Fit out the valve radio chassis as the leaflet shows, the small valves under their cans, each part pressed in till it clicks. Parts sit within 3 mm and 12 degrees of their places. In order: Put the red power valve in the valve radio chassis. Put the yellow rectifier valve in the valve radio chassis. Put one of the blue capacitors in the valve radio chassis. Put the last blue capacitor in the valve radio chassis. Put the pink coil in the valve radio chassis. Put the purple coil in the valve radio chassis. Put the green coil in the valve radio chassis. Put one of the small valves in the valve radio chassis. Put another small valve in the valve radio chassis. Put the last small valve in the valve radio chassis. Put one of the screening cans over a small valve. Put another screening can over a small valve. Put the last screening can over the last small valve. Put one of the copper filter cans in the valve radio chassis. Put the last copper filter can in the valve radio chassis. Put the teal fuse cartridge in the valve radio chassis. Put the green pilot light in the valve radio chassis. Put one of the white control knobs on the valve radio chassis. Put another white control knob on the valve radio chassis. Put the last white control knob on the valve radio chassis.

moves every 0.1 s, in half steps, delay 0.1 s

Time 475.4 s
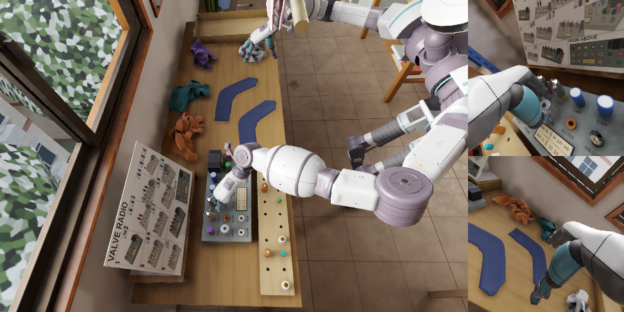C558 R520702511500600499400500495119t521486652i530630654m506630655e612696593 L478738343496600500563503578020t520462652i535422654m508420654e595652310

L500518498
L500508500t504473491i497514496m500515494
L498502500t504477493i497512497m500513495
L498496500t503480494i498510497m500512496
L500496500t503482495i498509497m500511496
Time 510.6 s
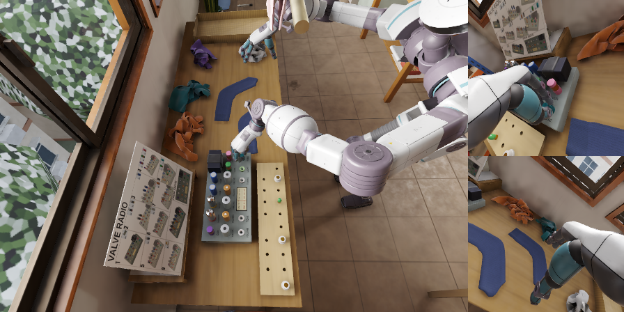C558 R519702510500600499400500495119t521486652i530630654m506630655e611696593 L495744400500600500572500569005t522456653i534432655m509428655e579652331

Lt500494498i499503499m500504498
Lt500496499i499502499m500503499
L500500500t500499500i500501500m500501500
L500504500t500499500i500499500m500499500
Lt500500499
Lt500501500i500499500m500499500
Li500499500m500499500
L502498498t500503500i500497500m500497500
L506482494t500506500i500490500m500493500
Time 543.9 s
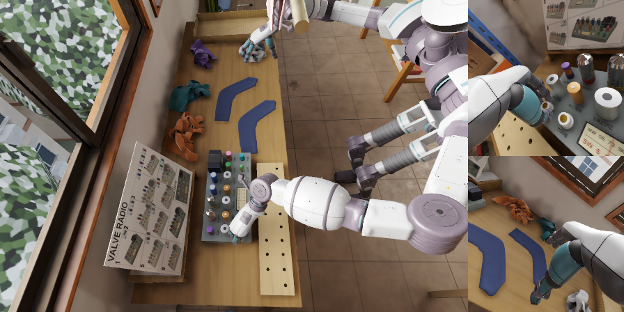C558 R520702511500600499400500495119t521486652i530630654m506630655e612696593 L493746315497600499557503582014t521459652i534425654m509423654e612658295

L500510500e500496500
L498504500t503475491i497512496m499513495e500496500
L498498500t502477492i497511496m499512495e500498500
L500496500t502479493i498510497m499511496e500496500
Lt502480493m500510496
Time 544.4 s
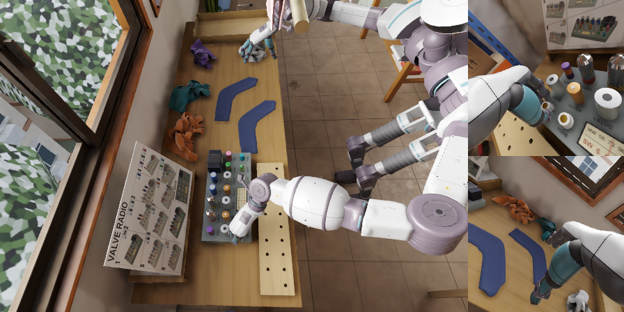C558 R519702510500600499400500495119t521486652i530630654m506630655e612696593 L493746315498600499557502582014t521459653i534425654m509423654e612657295

Lt502481494i498509497
Lt502482494i498509497m500509497
Lt501487496i499507498m500507498
L500500500t500495499i500502499m500502499
L500502500t500500499i501500500m500500499
Lt500501500i500499500m500499500
Li500499500
Li499499500m500499500
L500498500t500502500i500497500m500497500
L500480500t500506500i499493500m500493500
L500458500t500507500i499493500m500493500
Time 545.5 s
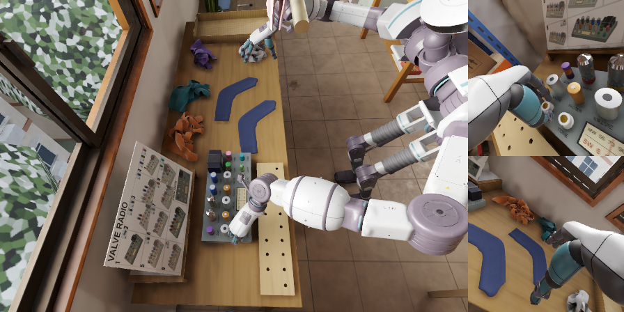C558 R519702510500600499400500495119t521486652i530630654m506630655e612696593 L493746315498600499557502582020t521462653i534422655m509420654e612657295

L500434500t500505500i499496500m500497500
Re500500500 L502420500i500499500e512468495
L506404502t500504500i500497500m500498500e514464495
L516400503t500507500i500493500m500494500e521466490
L543414507t500510500i500490500m500491500e541470479
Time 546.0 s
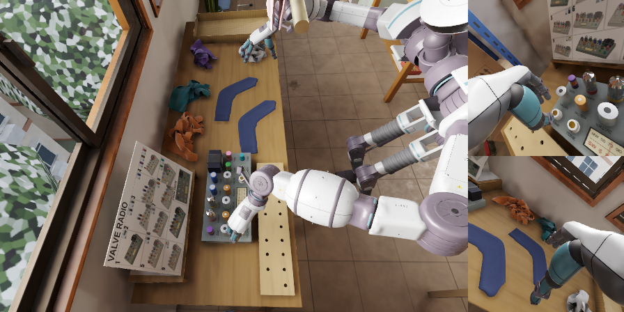C558 R519702510500600499400500495119t521486652i530630654m506630655e612696593 L493728315497600499557502582033t521469653i534415655m509415654e615651293

L571434511t500511500i500489500m500489500e556478470
L583460512t500509500i500492500e560490467
L579478512m500495500
L561488511
L543496509
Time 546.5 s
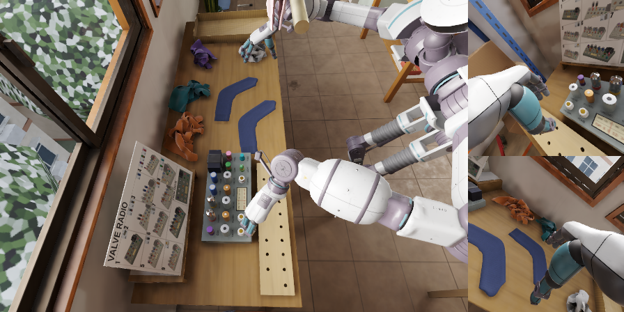C558 R519702510500600499400500495119t521486652i530630654m506630655e612696593 L510712317496600499557503582059t521482653i534402655m509402654e629647286

L522498504
hold
hold
hold
hold
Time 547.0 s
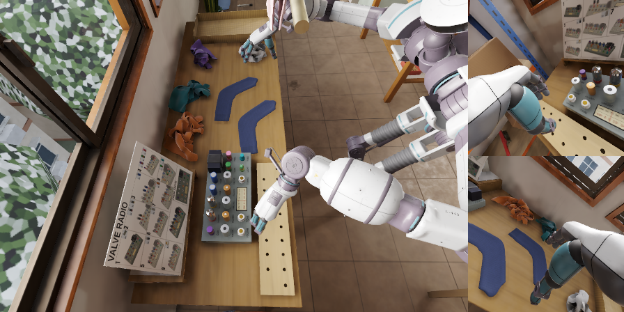C558 R519702510500600499400500495119t521486652i530630654m506630655e612696593 L516711319497600499557502582060t521483653i534402655m509401654e633648284

hold
hold
hold
hold
hold
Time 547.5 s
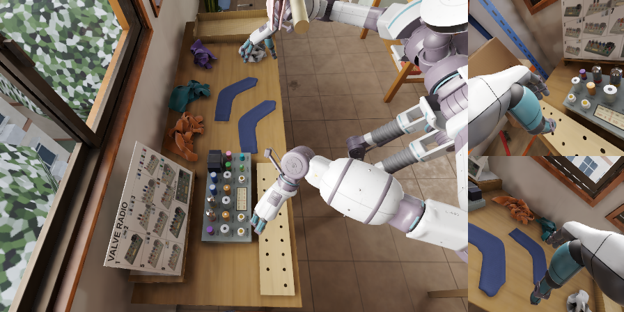C558 R519702510500600499400500495119t521486652i530630654m506630655e612696593 L516711318498600499557502582060t521483653i534402655m509401654e633647284

hold
hold
hold
hold
hold
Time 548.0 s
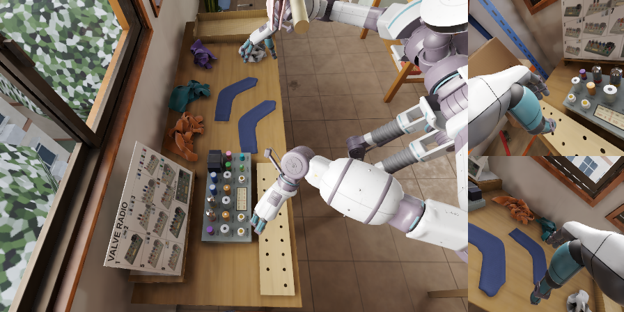C558 R519702510500600499400500495119t521486652i530630654m506630655e612696593 L516711318498600499557502582060t521483653i534402655m509401654e633647284

done
